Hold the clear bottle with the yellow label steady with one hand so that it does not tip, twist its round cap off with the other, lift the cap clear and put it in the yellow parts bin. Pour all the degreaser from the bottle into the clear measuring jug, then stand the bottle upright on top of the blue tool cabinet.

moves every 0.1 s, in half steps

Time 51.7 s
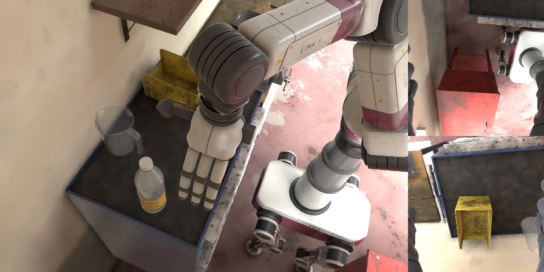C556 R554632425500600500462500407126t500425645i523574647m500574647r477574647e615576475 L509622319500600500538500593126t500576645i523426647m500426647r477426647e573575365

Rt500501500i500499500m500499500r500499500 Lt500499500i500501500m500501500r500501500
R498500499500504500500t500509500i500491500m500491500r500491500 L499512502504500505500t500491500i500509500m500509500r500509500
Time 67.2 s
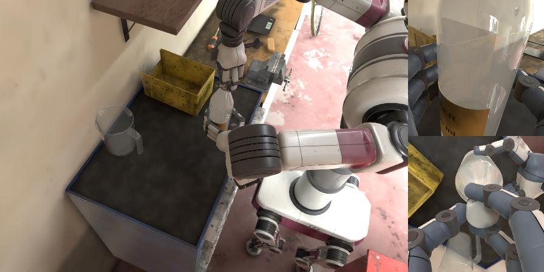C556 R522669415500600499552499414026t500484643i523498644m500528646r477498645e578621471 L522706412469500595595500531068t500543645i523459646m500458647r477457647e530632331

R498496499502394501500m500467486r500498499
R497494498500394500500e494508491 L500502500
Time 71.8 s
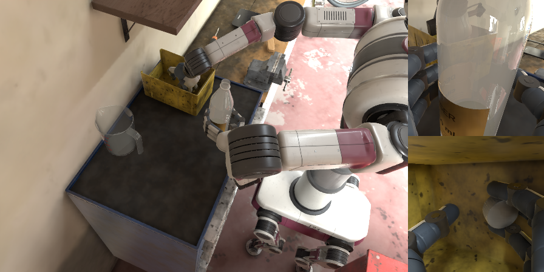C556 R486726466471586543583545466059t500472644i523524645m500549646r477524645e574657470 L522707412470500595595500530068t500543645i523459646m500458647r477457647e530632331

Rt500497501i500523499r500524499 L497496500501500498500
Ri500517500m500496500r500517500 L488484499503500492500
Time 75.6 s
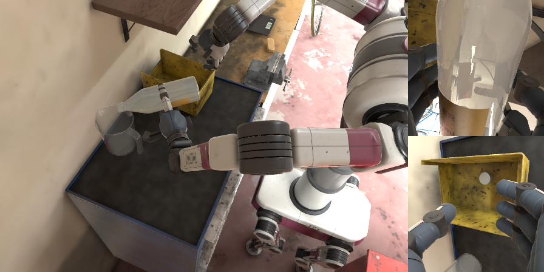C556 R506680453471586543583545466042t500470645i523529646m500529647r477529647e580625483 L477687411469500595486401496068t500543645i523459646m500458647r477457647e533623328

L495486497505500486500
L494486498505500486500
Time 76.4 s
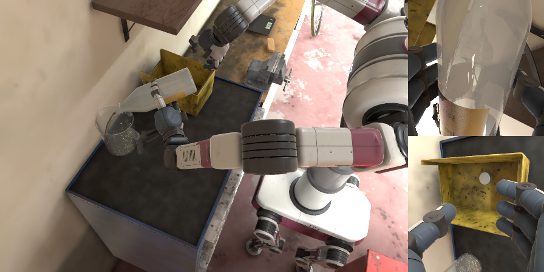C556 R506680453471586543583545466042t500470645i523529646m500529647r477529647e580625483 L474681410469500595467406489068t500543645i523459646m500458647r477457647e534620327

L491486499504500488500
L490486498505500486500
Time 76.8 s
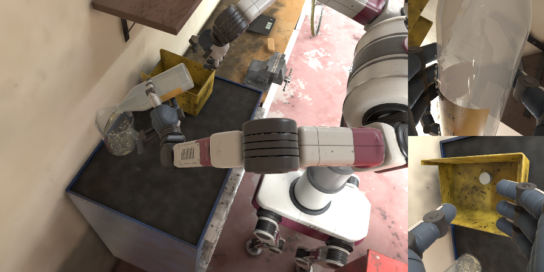C556 R506680453471586543583545466042t500470645i523529646m500529647r477529647e580625483 L472678410469500595458411486068t500543645i523459646m500458647r477457647e535619326

L491488496504500488500
L491488496504500488500
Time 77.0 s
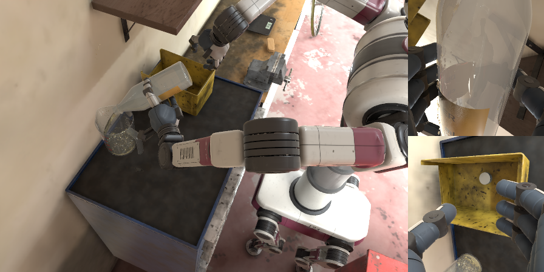C556 R506680453471586543583545466042t500470645i523529646m500529647r477529647e580625483 L471677409470500595455412485068t500543645i523459646m500458647r477457647e535619326

L490488498504500488500
L488488496505500486500
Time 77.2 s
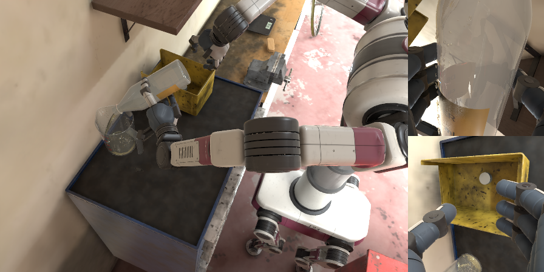C556 R506680453471586543583545466042t500470645i523529646m500529647r477529647e580625483 L470676409470500595449415484067t500543645i523459646m500458647r477457647e535618326

L488486496505500486500
L488486496504500488500
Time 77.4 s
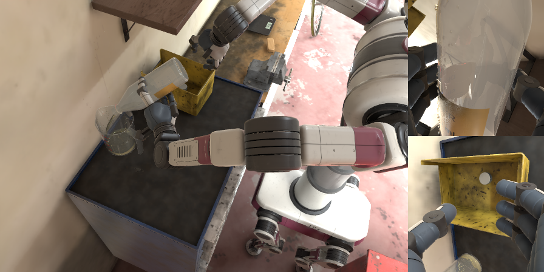C556 R506680453471586543583545466042t500470645i523529646m500529647r477529647e580625483 L469674409470500595445418482068t500543645i523459646m500458647r477457647e535618326

L490488498504500488500
hold
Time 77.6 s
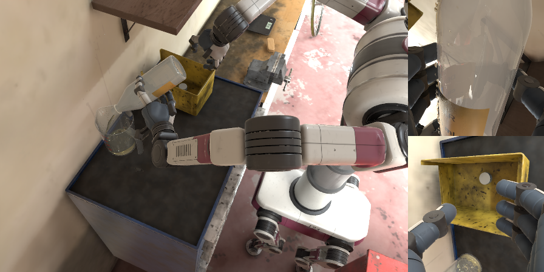C556 R506680453471586543583545466042t500470645i523529646m500529647r477529647e580625483 L468674408470500595442420482068t500543645i523459646m500458647r477457647e535617327

L498498499
hold
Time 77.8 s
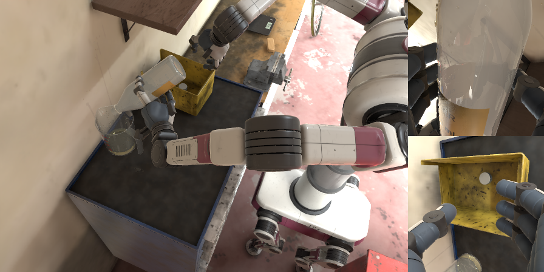C556 R506680453471586543583545466042t500470645i523529646m500529647r477529647e580625483 L468673408470500595442421481068t500543645i523459646m500458647r477457647e535617327

hold
hold
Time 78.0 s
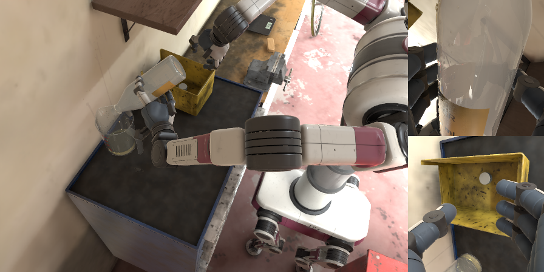C556 R506680453471586543583545466042t500470645i523529646m500529647r477529647e580625483 L468673408470500595442421481068t500543645i523459646m500458647r477457647e535617327

hold
hold
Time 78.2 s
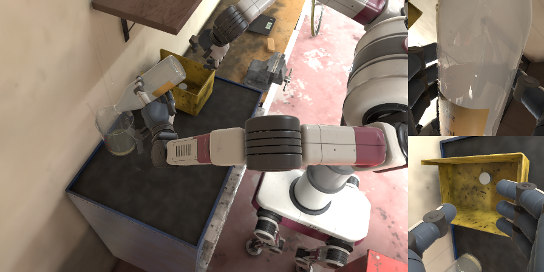C556 R506680453471586543583545466042t500470645i523529646m500529647r477529647e580625483 L468673408470500595442421481068t500543645i523459646m500458647r477457647e535617327

hold
hold
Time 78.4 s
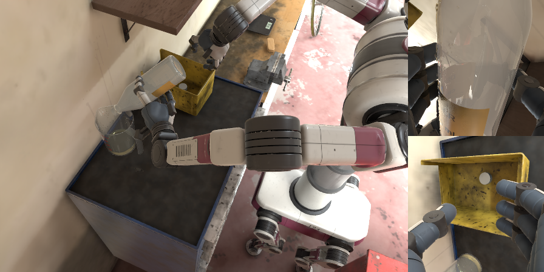C556 R506680453471586543583545466042t500470645i523529646m500529647r477529647e580625483 L468673408470500595442421481068t500543645i523459646m500458647r477457647e535617327

hold
hold
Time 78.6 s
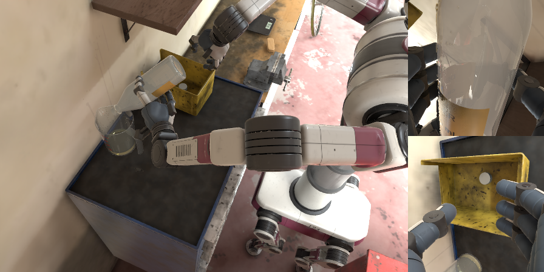C556 R506680453471586543583545466042t500470645i523529646m500529647r477529647e580625483 L468673408470500595442421481068t500543645i523459646m500458647r477457647e535617327

hold
hold
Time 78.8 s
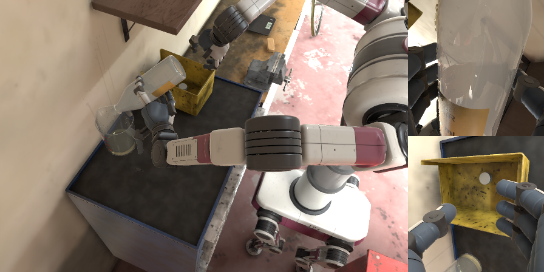C556 R506680453471586543583545466042t500470645i523529646m500529647r477529647e580625483 L468673408470500595442421481068t500543645i523459646m500458647r477457647e535617327

hold
hold
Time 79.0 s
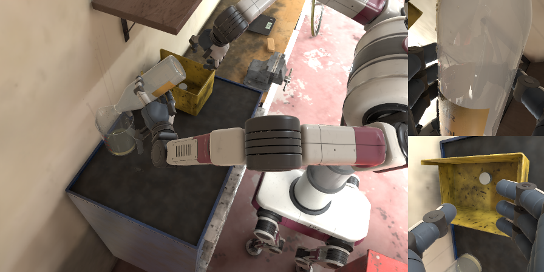C556 R506680453471586543583545466042t500470645i523529646m500529647r477529647e580625483 L468673408470500595442421481068t500543645i523459646m500458647r477457647e535617327

hold
hold
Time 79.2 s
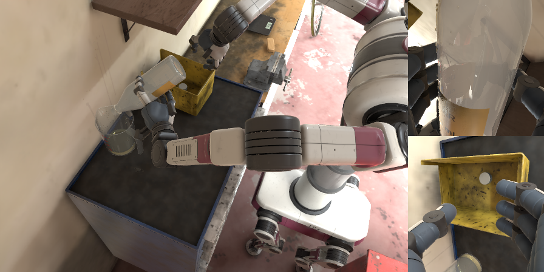C556 R506680453471586543583545466042t500470645i523529646m500529647r477529647e580625483 L468673408470500595442421481068t500543645i523459646m500458647r477457647e535617327

hold
hold
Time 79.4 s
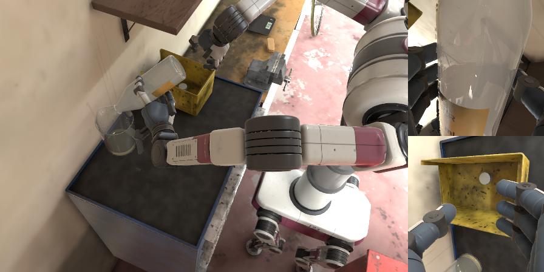C556 R506680453471586543583545466042t500470645i523529646m500529647r477529647e580625483 L468673408470500595442421481068t500543645i523459646m500458647r477457647e535617327

hold
hold
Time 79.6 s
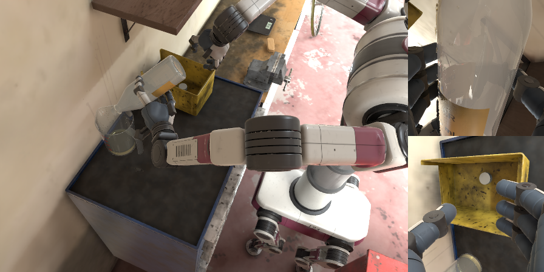C556 R506680453471586543583545466042t500470645i523529646m500529647r477529647e580625483 L468673408470500595442421481068t500543645i523459646m500458647r477457647e535617327

hold
hold
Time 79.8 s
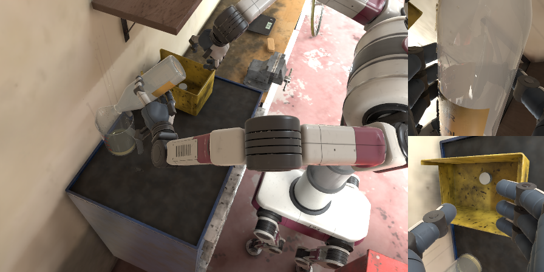C556 R506680453471586543583545466042t500470645i523529646m500529647r477529647e580625483 L468673408470500595442421481068t500543645i523459646m500458647r477457647e535617327

hold
L500500500493500520500e500496507
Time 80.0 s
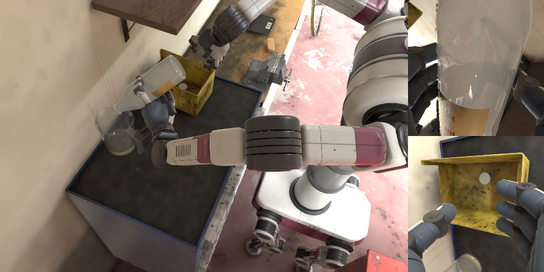C556 R506680453471586543583545466042t500470645i523529646m500529647r477529647e580625483 L468673408470500595443420482068t500543645i523459646m500458647r477457647e535617327

L500500500486500541500
L500498500481500562500
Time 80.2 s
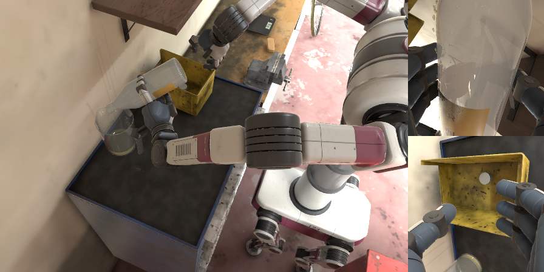C556 R506680453471586543583545466042t500470645i523529646m500529647r477529647e580625483 L468673408470500595454413485068t500543645i523459646m500458647r477457647e535617327

L500500500477500574500
L500500500475500580500
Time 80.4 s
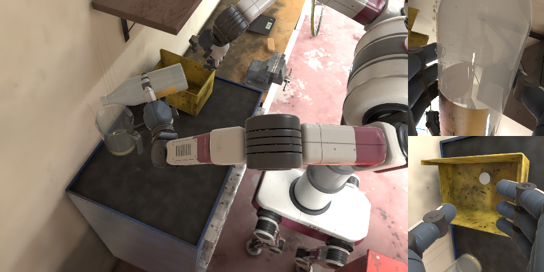C556 R506680453471586543583545466042t500470645i523529646m500529647r477529647e580625483 L468673408470500595486401495068t500543645i523459646m500458647r477457647e535617327

L500500500475500580500e500498503
L500500500477500574500
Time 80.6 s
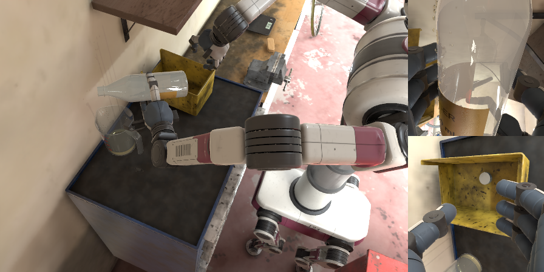C556 R506680453471586543583545466042t500470645i523529646m500529647r477529647e580625483 L468673408470500595515401505068t500543645i523459646m500458647r477457647e535617327

L502502501478500565500
L507518500483500552500
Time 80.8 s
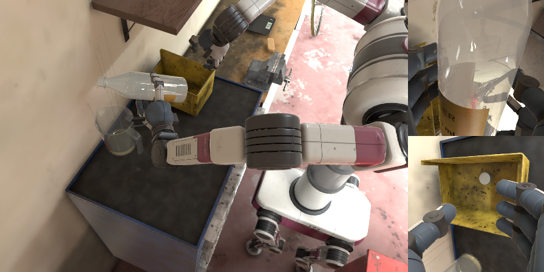C556 R506680453471586543583545466042t500470645i523529646m500529647r477529647e580625483 L468674408470500595536408512068t500543645i523459646m500458647r477457647e535617327

L513534499488500541500
L514542500490500535500
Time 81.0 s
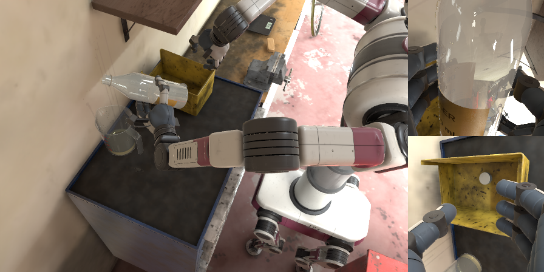C556 R506680453471586543583545466042t500470645i523529646m500529647r477529647e580625483 L469678408470500595549414515068t500543645i523459646m500458647r477457647e535619327

L514544500490500532500
L516542499490500532500
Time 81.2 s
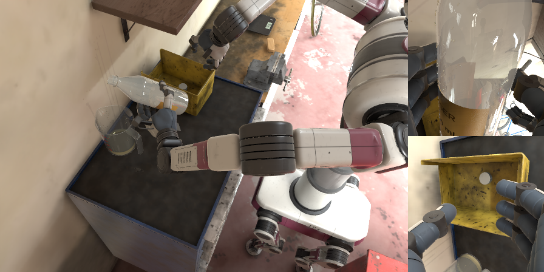C556 R506680453471586543583545466042t500470645i523529646m500529647r477529647e580625483 L471683408470500595558421519068t500543645i523459646m500458647r477457647e534622327

L517542500490500532500e491524506
L516542502491500533500e490524510
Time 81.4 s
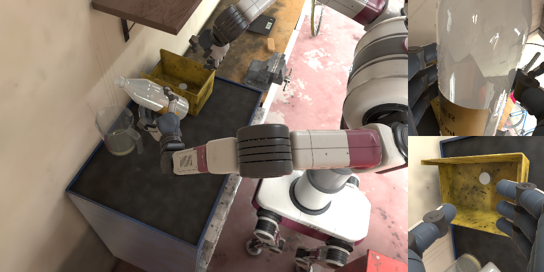C556 R506680453471586543583545466042t500470645i523529646m500529647r477529647e580625483 L472686408469500595565427521068t500543645i523459646m500458647r477457647e533624327

L516542502491500533500
L517538500490500532500
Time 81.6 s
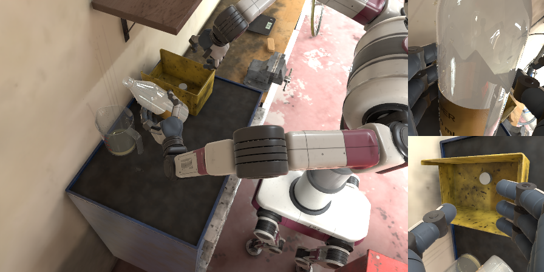C556 R506680453471586543583545466042t500470645i523529646m500529647r477529647e580625483 L474691408470499595576439524067t500543645i523459646m500458647r477457647e532627328

L516534499490498532500
L517530500490498532500
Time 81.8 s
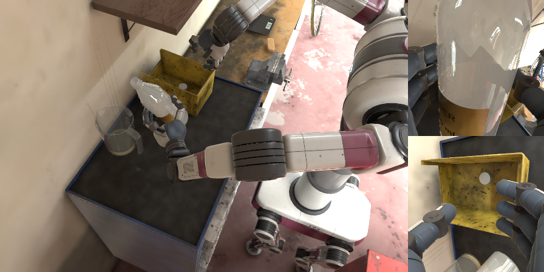C556 R506680453471586543583545466042t500470645i523529646m500529647r477529647e580625483 L476694408469499595581447526067t500543645i523459646m500458647r477457647e531629328

L517530500490500532500
L517530500491502533500
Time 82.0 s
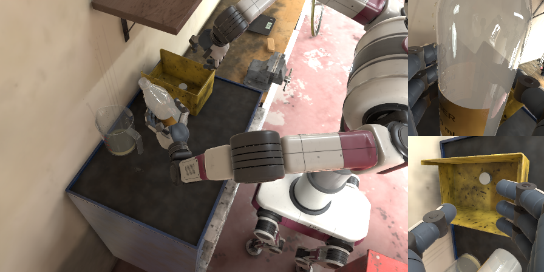C556 R506680453471586543583545466042t500470645i523529646m500529647r477529647e580625483 L478698408469499595587460528067t500543645i523459646m500458647r477457647e531631327

L517530500491500533500
L517530500490500532500
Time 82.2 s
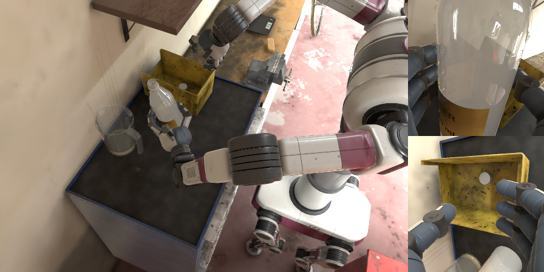C556 R506680453471586543583545466042t500470645i523529646m500529647r477529647e580625483 L480701408469498595592472529067t500543645i523459646m500458647r477457647e530634328

L514530500490500532500
L507536500490500532500
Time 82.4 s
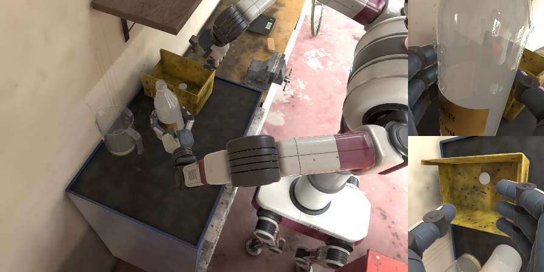C556 R506680453471586543583545466042t500470645i523529646m500529647r477529647e580625483 L481704408469498595594482530067t500543645i523459646m500458647r477457647e530636328

L502540501492500529500t500485498i500507499m500508499r500509499
L500538500495500518500t500495500i500502500m500503500r500503500
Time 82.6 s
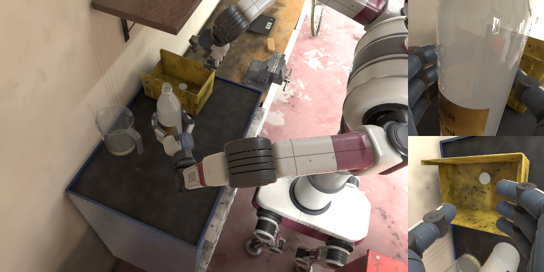C556 R506680453471586543583545466042t500470645i523529646m500529647r477529647e580625483 L481708408470498595595493530068t500543645i523459646m500458647r477457647e529639329

L500530500t500501500i500499500m500499500r500499500
L500516500t500502500i500498500m500498500r500498500
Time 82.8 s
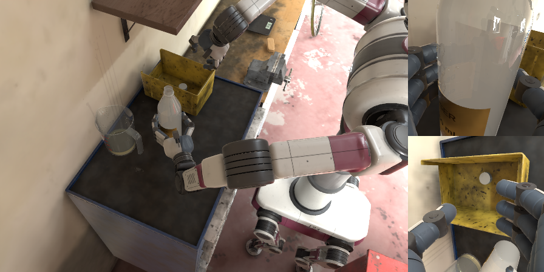C556 R506680453471586543583545466042t500470645i523529646m500529647r477529647e580625483 L481712408470498595595496530071t500545645i523457646m500457647r477456647e529642330

Lt500503500i500497500m500497500r500497500
Lt500503500i500496500m500496500r500496500
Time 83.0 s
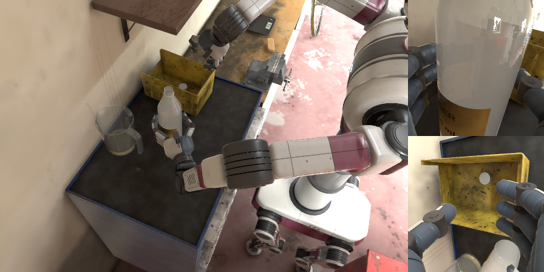C556 R506680453471586543583545466042t500470645i523529646m500529647r477529647e580625483 L481712408470498595595496530075t500547645i523456646m500455647r477454647e529643330

Lt500512500i500488500m500488500r500488500
Lt500517500i500484500m500485500r500485500
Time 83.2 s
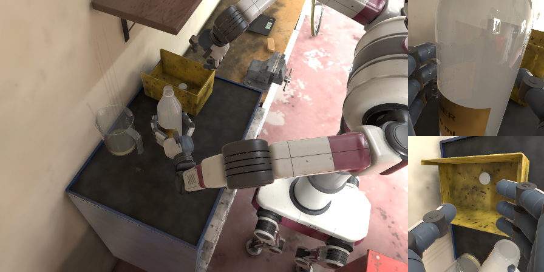C556 R506680453471586543583545466042t500470645i523529646m500529647r477529647e580625483 L481712408470498595595496530080t500549645i523452646m500452647r477451647e529643330

Lt500513500i500487500m500488500r500489500
hold
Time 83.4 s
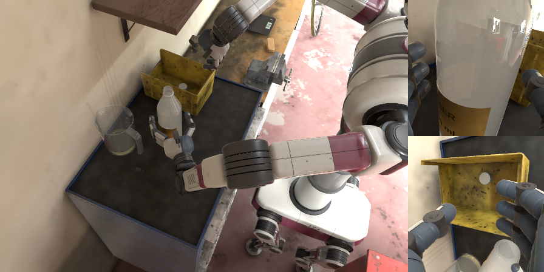C556 R506680453471586543583545466042t500470645i523529646m500529647r477529647e580625483 L481712408470498595595496530100t500560645i523442647m500442647r477441647e529643330

Li500498500
Lt500501500
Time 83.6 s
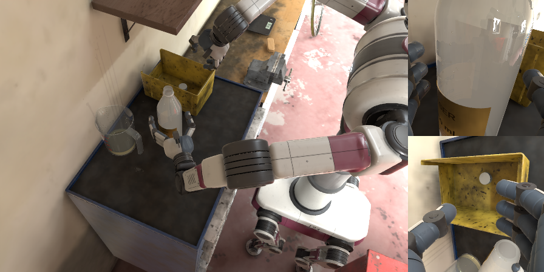C556 R506680453471586543583545466042t500470645i523529646m500529647r477529647e580625483 L481712408470498595595496530104t500561645i523440647m500440647r477440647e529643330

hold
hold
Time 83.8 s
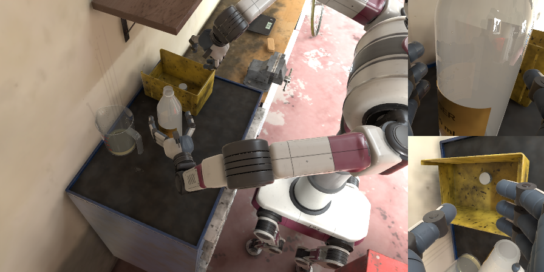C556 R506680453471586543583545466042t500470645i523529646m500529647r477529647e580625483 L481712408470498595595496530104t500562645i523440647m500440647r477440647e529643330

hold
L507498480e502492494
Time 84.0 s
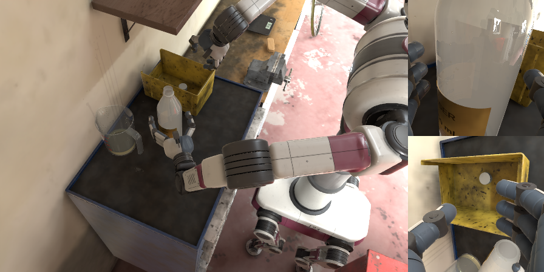C556 R506680453471586543583545466042t500470645i523529646m500529647r477529647e580625483 L481712408470498595595496530104t500562645i523440647m500440647r477440647e529643330

L513496458
R501500498 L518492439
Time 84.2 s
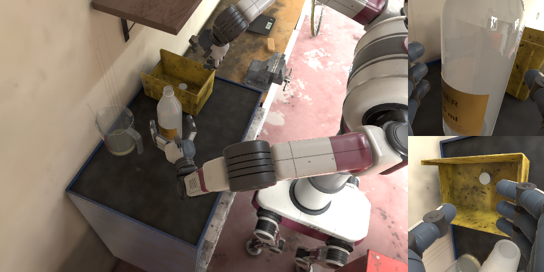C556 R506680453471586543583545466042t500470645i523529646m500529647r477529647e580625483 L483711403469498595595496531105t500562645i523440647m500440647r477440647e529641328

L522486430
L524482424
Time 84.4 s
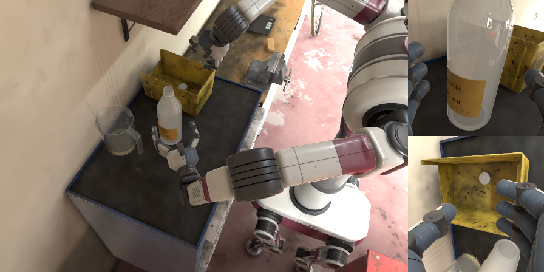C556 R506680453471586543583545466042t500470645i523529646m500529647r477529647e580625483 L485710397469498595595496531105t500562645i523440647m500440647r477440647e531639322

L523476428
L519478442
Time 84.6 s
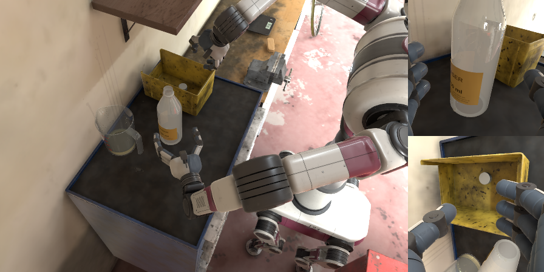C556 R506680453471586543583545466042t500470645i523529646m500529647r477529647e580625483 L488707387469498595595496531105t500562645i523440647m500440647r477440647e533636316

L513484458
L506494477
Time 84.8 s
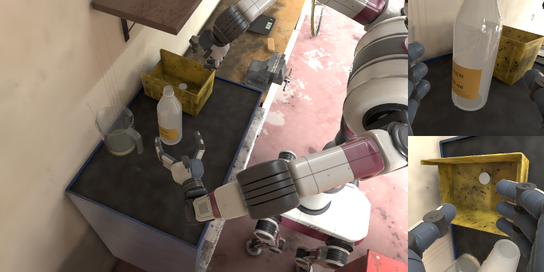C556 R506680453471586543583545466042t500470645i523529646m500529647r477529647e580625483 L489706384469498595595496531105t500562645i523440647m500440647r477440647e535634313

hold
L500500500
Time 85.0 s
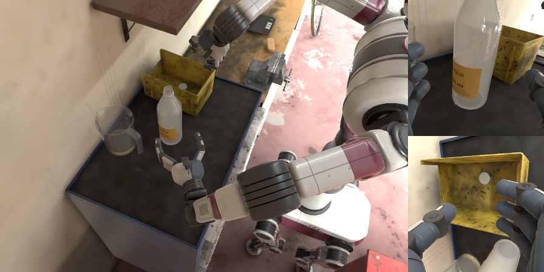C556 R506680453471586543583545466042t500470645i523529646m500529647r477529647e580625483 L489706383469498595595496531105t500562645i523440647m500440647r477440647e535634312

hold
hold
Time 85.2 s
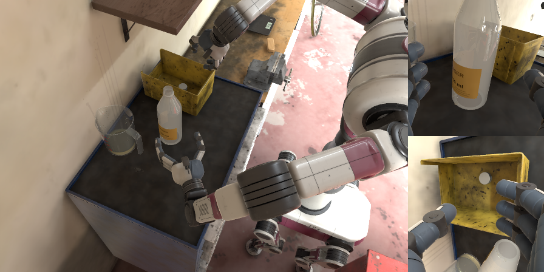C556 R506680453471586543583545466042t500470645i523529646m500529647r477529647e580625483 L489706383469498595595496530105t500562645i523440647m500440647r477440647e535634312

L500500500
Le497498508
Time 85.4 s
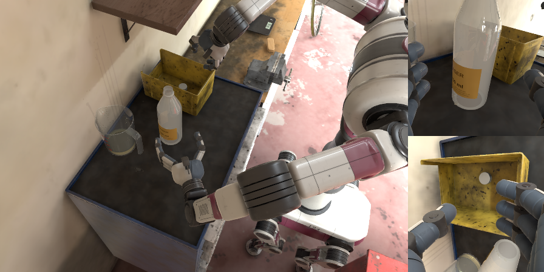C556 R506680453471586543583545466042t500470645i523529646m500529647r477529647e580625483 L489706383469498595595496530105t500562645i523440647m500440647r477440647e535634312

hold
hold
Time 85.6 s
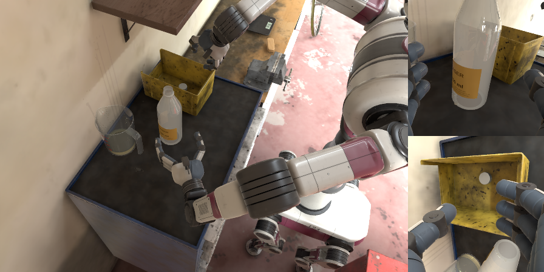C556 R506680453471586543583545466042t500470645i523529646m500529647r477529647e580625483 L489706383469498595595496530105t500562645i523440647m500440647r477440647e535634313

hold
hold
